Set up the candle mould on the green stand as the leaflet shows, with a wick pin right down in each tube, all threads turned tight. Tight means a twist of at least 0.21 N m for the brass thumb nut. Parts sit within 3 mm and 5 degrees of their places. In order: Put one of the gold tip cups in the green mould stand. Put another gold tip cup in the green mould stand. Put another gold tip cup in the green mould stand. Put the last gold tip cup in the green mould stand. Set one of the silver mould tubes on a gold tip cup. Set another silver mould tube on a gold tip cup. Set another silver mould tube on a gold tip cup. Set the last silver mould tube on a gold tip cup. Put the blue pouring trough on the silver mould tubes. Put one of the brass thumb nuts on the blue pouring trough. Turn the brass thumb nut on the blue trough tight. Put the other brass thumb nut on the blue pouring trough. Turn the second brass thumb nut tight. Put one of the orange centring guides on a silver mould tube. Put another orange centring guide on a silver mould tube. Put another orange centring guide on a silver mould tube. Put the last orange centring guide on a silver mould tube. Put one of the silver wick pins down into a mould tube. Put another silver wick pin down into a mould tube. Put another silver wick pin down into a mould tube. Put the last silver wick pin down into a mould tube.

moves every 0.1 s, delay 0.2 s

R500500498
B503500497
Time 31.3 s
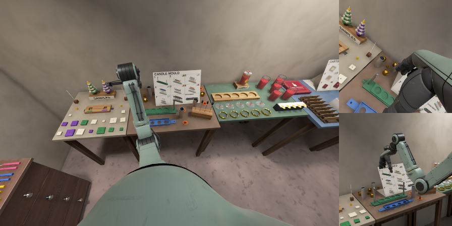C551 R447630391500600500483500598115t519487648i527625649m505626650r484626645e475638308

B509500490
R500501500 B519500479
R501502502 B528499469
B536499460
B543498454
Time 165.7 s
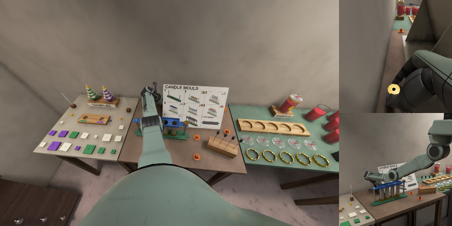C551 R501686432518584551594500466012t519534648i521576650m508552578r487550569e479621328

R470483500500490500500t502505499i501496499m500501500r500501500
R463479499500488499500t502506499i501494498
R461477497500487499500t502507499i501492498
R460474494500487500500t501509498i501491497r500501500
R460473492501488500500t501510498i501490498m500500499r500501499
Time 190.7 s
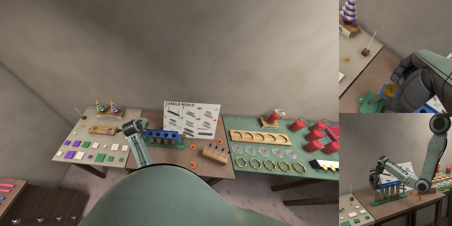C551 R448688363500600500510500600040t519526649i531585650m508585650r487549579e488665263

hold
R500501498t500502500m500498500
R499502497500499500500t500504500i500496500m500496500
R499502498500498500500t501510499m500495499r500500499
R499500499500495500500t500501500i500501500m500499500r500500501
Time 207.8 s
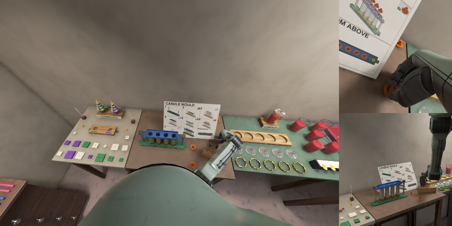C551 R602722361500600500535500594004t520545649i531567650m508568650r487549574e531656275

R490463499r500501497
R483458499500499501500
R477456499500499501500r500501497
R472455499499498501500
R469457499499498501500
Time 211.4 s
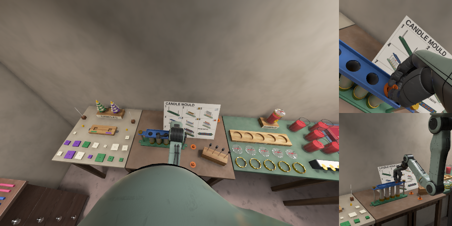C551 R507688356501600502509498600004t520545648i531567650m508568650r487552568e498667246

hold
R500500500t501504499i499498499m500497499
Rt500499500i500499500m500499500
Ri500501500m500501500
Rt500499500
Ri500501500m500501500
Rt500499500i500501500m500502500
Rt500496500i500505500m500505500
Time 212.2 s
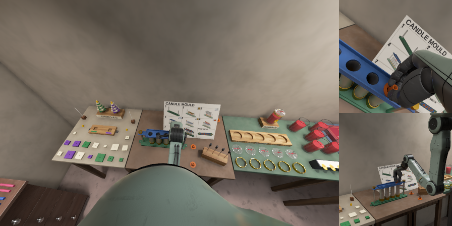C551 R507688356501600502509498600007t520543648i531569650m508569650r487552568e498667246

Rt500495500m500505500
Rt500494500
R500496500i500501500m500501500
R500488500t500494501i500499500m500501500
R505482499t500491501i500502500m500503500r500498504
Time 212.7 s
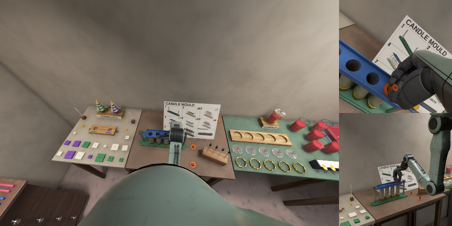C551 R507688356501600502509498600013t520542647i531574650m508573649r487552568e498667246

R516480498t500496501r500497507
R529483496t500499500m500502500r500497508
R542487495499500500500t500502500r500499507
R549494494r500500505
R550505494498500500500
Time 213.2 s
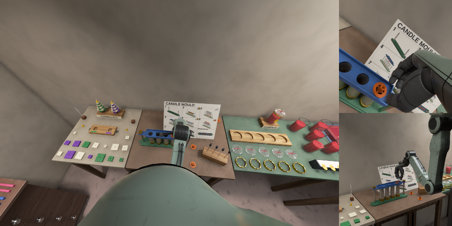C551 R517679354501600502509498600023t520534649i531576650m508576650r487548575e500667252

R544518495
R534534496
R525545497
R520549497500501500500
R516548497
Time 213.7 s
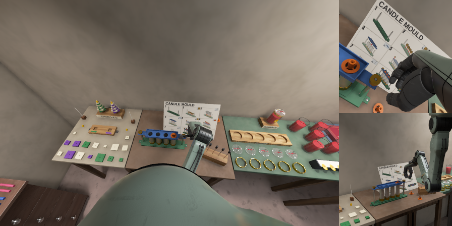C551 R540689352500600500509500600021t520536648i531576650m508576650r487549579e502666252

R512544498
R507537499
R503526499500500499500
R500515499
R499506500
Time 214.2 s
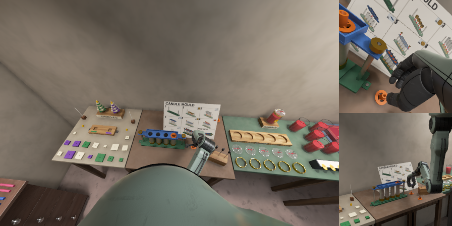C551 R547711351499600500510500600021t520536648i531576650m508576650r487549579e501667250

hold
hold
R500507500
R500513499
R500515499
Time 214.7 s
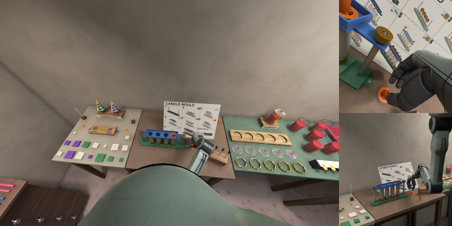C551 R547715351500600500510500600021t520536648i531576650m508576650r487549579e501667249

R500514500t500501500i499498500m500499500
R500513500t500504500i499495500m500496500
R500511500i500495500
R500506500t500504500i500495500m500495500
Rt500504500i500495500m500495500
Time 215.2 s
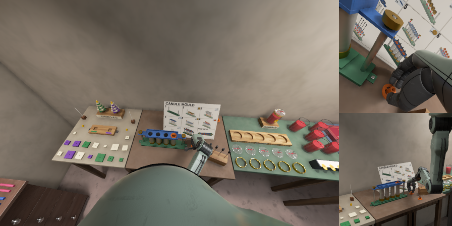C551 R547722350500600500509500600019t520537648i531574650m508575650r487549579e501667249

Ri500495500m500495500
Rt499504500i500495500m500495500
Rt499499500i500494500m500498500
Rt500502499i500499499
Rt501507498i499498499m499498499r500500499
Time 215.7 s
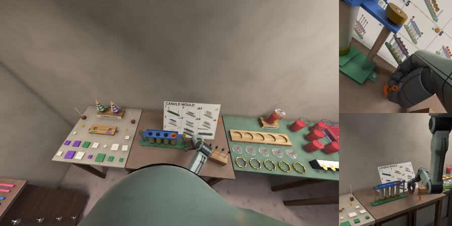C551 R547724350500600500510500600006t520542649i531566650m509568650r487549579e501667249

Rt501512497i499498498m499497498r500500496
R500499500t501511497m499496498
R500492500i499495498m500495498r500500496
R500483500i499494498r500500497
R499472500r500500497
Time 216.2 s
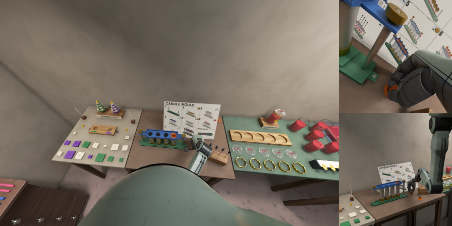C551 R547723350500600500510500600004t520544648i531566650m508568650r487549576e501667249

R499463500r500500497
R498456500r500501497
R497451501
R495449501r500501497
R492450501
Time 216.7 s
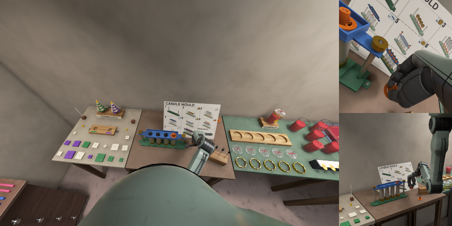C551 R547707350500600500510500600004t520544648i531566650m508567650r487549571e501667250

R488451502499499500500
R482454503499498501500r499502499
R471464505500497501500
R459475506500497500500
R452487507499497500500
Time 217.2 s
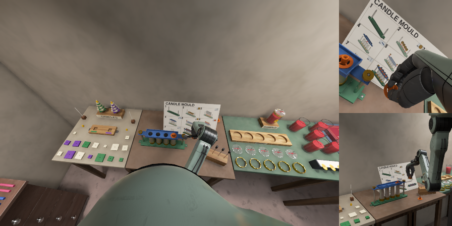C551 R541680351500600500508500600004t520544648i531566650m508567650r487550568e505666257

R450496507499496501500
R449500507500496501500
R450501507500496501500
R450504507500496501500
R453509507500496501500
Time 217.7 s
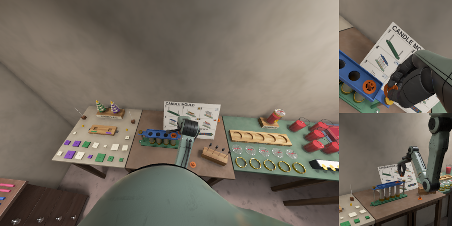C551 R513673355501600500502500600004t520544648i531566650m508567650r486552568e500666257

R464518505
R477525503501498501500
R490523501501499501500
R498517499
R500509500
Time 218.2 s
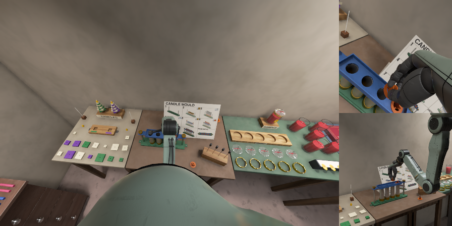C551 R493682358501600500496500600004t520544648i531566650m508567650r486552568e498667252

R500503500
R500501500
hold
hold
R500502499502500499500
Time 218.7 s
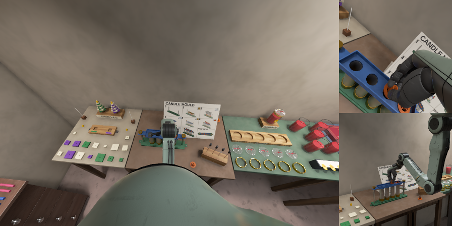C551 R493685358500600500497500600004t520544648i531566650m508567650r486552568e498667251

R500505498503500498500
R500506497502500498500
R500506498
R500506500
R500505501
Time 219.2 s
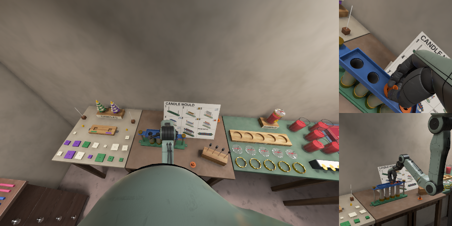C551 R493687357502600503496497600004t520544648i531566650m508567650r486552568e498667248

R500503500
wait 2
Rt500506498i499496499m500496498
R500501500t500502499i500499499m500499499
Rt500499500i500501500m500501500
hold
Rt500499500i500501500m500501500
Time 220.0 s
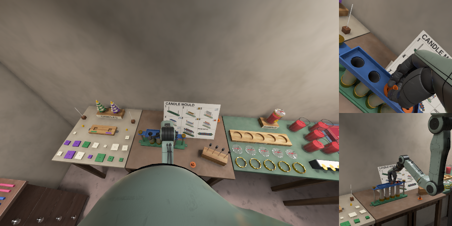C551 R493688357502600503497497600005t520543648i531566650m508568650r486552568e498667247

Rt500499500i500501500m500501500
Rt500496500i500503500m500503500
Rt500494501i500507500m500506500r500499503
Rt500493501r500499506
R500499500t499492501i499504500r500499506
R500493499t499491501m500504501r500499506
R501484498t499489501i500501500m500506501r501498505
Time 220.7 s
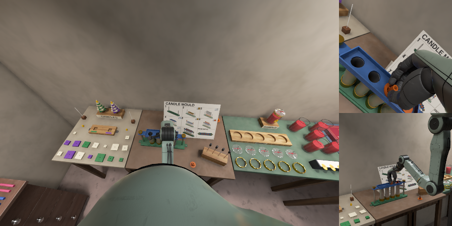C551 R493688357502600503497497600012t520541648i531574650m508572649r486551572e498667247

R506479494500499500500t500489501i500502500m500503500r501498505
R514478488500498500500t500496501m500501500
R525484480499496500500t500503500
R535492472499495500500t500506500m500499500
R538497469499494501500
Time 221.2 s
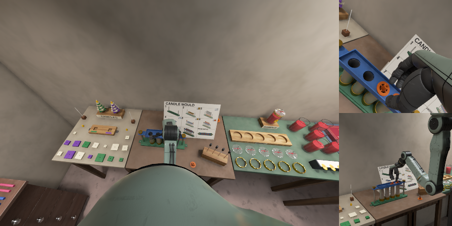C551 R500679352502600503493497600027t519531649i531576650m508577650r487548579e498667247

R537499470499494501500
R536500471498494500500
R535501472498494500500
R535507472498494500500
R534518473498494499500
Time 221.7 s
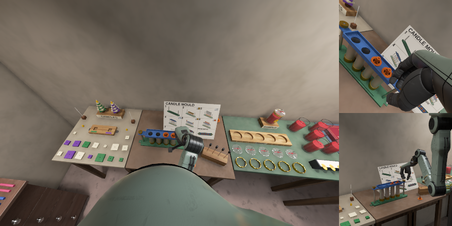C551 R520678335500600502482498598021t519536649i531576650m508576650r487548579e496667241

R531530475498495499500
R528538478498496500500
R524542481499497500500
R521544483499498499500
R517543485499498499500
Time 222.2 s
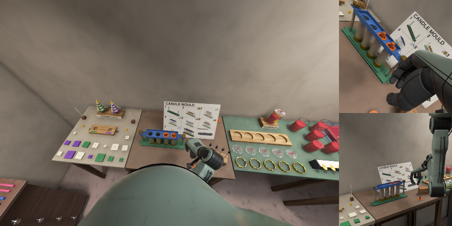C551 R535692323499600501473499596021t519536649i531576650m508576650r487548579e492666239

R513539489
R508531494
R504522497
R502513498
R500505499
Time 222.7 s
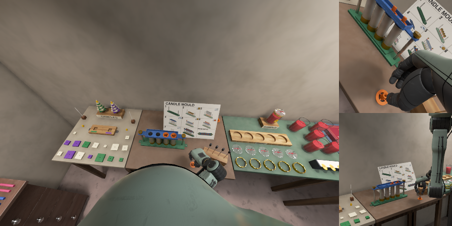C551 R542713317499600500471500596021t519536649i531576650m508576650r487548579e488666238

hold
hold
R500506500500499500500
R500512499
R500515499
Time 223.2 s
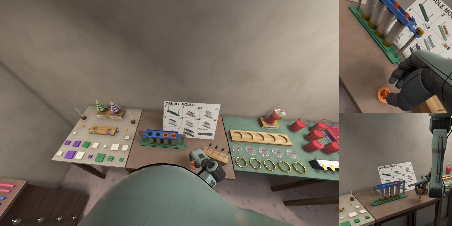C551 R542716317500600500471500596021t519536649i531576650m508576650r487548579e488666237

R500515499t500502500i500499500m500499500
R500513499t500505500i500495500m500495500
R500510500
R500505500t500505500i500495500m500495500
Rt500505500i500495500m500495500
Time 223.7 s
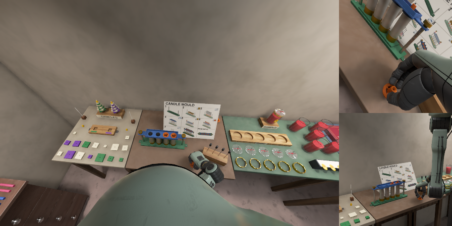C551 R542723316500600500470500596016t519539649i531573650m508574650r487548579e488666237

R500500500t500505500i500495500m500495500
Rt500505500i500495500m500495500
Rt500501500i500499500m500499500
Rt500505498i499498499m500498499r500500499
Rt501509496i499497498m500497497r500500497
Rt501511496i499495498m500495497r500500496
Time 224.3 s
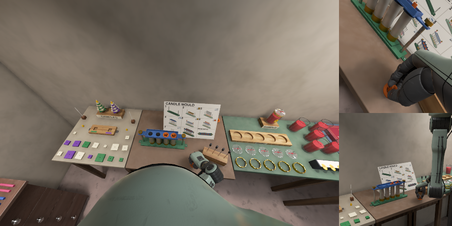C551 R542723317500600500470500596006t520543650i531568651m508568651r487548579e488666237

R500499500
R500492500r500500497
R499483500r500500497
R497473502r500500497
R493465504500501500500r500501497
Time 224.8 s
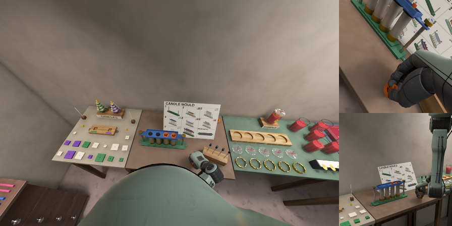C551 R542721316500600500470500596004t520545648i531568650m508568649r487548575e487666237

R489458508r500501497
R485455510500502500500
R483455512r500501497
R480456514500502501500
R478457516500502501500
